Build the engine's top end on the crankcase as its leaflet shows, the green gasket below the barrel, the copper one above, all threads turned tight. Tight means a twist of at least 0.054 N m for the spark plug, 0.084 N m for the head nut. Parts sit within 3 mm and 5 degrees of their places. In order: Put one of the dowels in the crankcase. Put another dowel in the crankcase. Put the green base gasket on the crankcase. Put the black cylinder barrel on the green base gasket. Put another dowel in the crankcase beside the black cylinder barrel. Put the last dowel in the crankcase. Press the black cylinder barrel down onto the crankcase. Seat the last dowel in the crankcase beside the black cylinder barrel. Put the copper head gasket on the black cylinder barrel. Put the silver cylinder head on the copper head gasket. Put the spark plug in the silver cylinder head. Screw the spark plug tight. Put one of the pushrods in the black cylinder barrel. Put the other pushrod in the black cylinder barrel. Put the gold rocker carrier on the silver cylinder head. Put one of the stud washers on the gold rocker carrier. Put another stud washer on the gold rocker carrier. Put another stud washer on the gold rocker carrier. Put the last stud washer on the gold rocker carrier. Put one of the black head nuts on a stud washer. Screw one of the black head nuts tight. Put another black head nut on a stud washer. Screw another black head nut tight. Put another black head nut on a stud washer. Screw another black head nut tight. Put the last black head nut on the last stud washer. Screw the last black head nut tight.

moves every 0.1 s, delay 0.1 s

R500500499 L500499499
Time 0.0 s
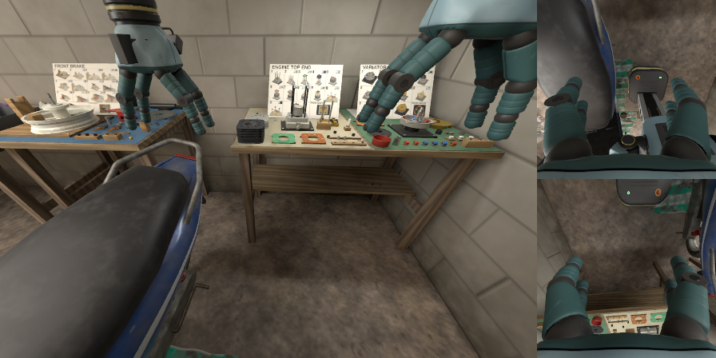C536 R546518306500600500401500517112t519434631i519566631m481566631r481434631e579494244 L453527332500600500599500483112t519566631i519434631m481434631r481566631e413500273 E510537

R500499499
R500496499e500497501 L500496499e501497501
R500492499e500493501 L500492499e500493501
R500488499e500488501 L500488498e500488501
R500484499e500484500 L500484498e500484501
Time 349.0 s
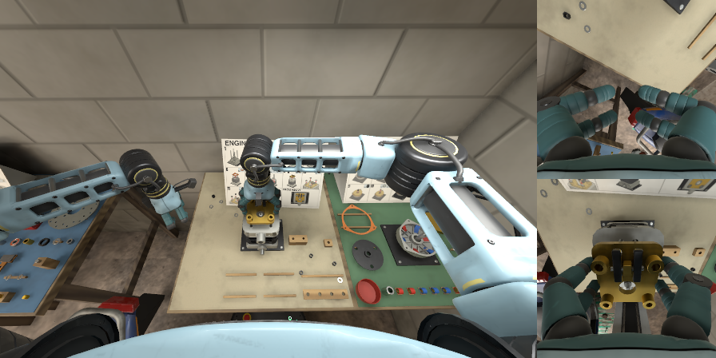C551 R491624322499600498600501501080t518453631i519549631m481549631r481453631e566558304 L426629318500600500551500414024t519520609i519480609m481480609r481519609e376558263 E500552

R501501499
hold
hold
R501507499
R501514499
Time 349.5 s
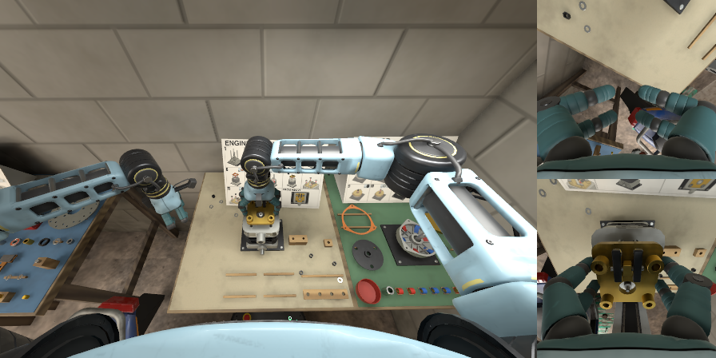C551 R491625322499600498600501501080t518453631i519549631m481549631r481453631e566559304 L426629318500600500551500414024t519520609i519480609m481480609r481519609e376558263 E500552

R501518498
R501516498
R501514498
R501512499t500518499i500471498m500471498r500527498
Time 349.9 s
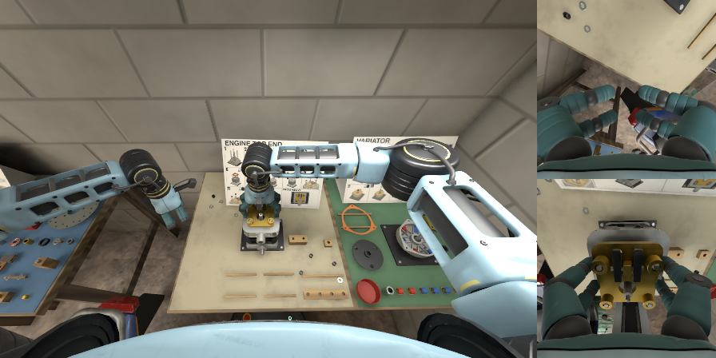C551 R491630322499600498600501501080t518453631i519549631m481549631r481453631e565561304 L426629318500600500551500414024t519520609i519480609m481480609r481519609e376558263 E500552

R501508499t500506500i500490500m500490500r500509500
Rt500499500i500501500m500501500r500499500
Rt500497500i500503500m500503500r500497500
Rt500487500i500512500m500512500r500488500
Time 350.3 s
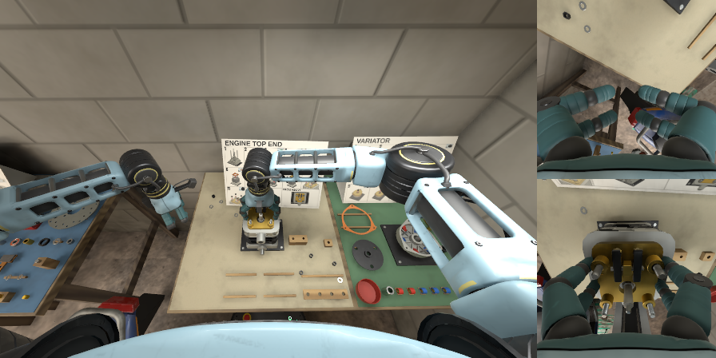C551 R491633322499600498600501501077t519455631i519548631m481548631r481455631e564563304 L426629318500600500551500414024t519520609i519480609m481480609r481519609e376558263 E500552

Rt500487500i500512500m500513500r500487500
Rt500491500i500507500m500507500r500491500
Rt500497500i500502500m500502500r500496499
Rm500498500
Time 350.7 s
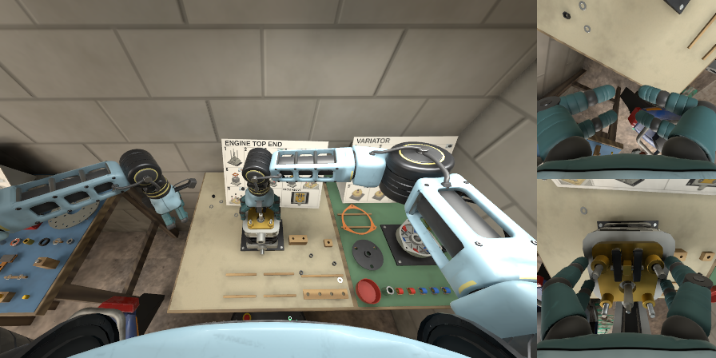C551 R491633322499600498600501501101t519441631i519559631m481560631r481443632e565563304 L426629318500600500551500414024t519520609i519480609m481480609r481519609e376558263 E500552

Rt500501500
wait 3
R501490499 L507507503
R501480499 L514515508
R501468499 L523527514
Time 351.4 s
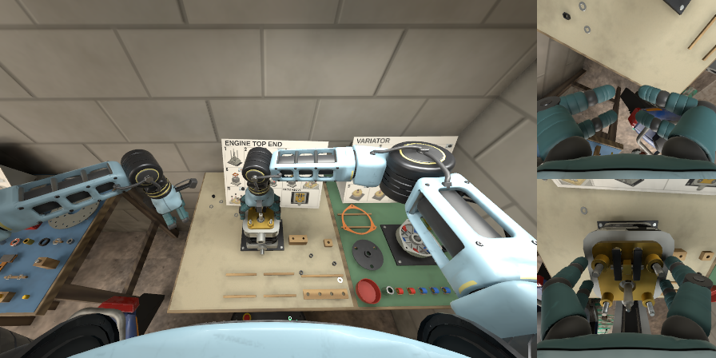C551 R491632322499600498600501501100t519442631i519558631m481558631r481442631e565562304 L427631319500600500551500414024t519520609i519480609m481480609r481519609e376559263 E500552

R504461499 L530535519
R520460498 L536543522
R539466497 L539547524
R559478496500500499500 L542549525e540525539
